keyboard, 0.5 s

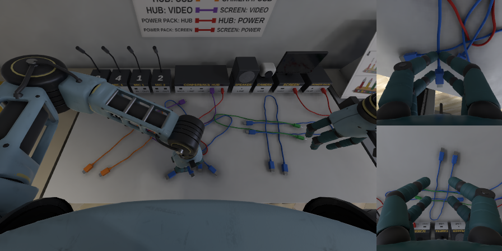R 369 381 171, 0 100 1, -100 0 0, 27, tips 19 -21 131, 19 22 131, -19 22 131, -19 -22 131. L -4 512 144, 0 100 0, 93 0 38, 0, tips 19 7 132, 19 -9 131, -19 -12 130, -19 13 130. Base. Head 0 60. Camera 572, 0 87 50, 100 0 0

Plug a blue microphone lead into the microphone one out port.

L> a41 r32 w57 q36
